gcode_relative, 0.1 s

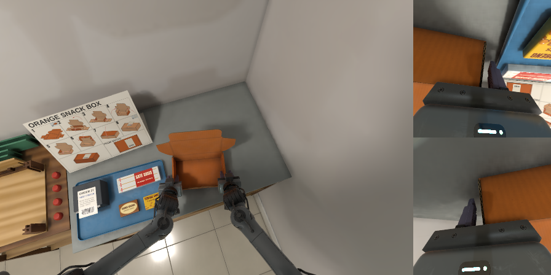R 426 -37 28, 60 19 -78, -30 95 0, 30. L 353 203 26, 60 19 -78, -30 95 0, 30. Base. Head 12 68. Camera 216 12 976, 37 8 -93, 21 -98 0

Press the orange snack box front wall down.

T1 G91 G1 X0.4 Y3.6 Z1.6 A-0.1 B0.1 C-0.1 S29.7
T2 G91 G1 X1.3 Y-2.3 Z0.6 A-0.6 B0.7 C0.1 S29.6
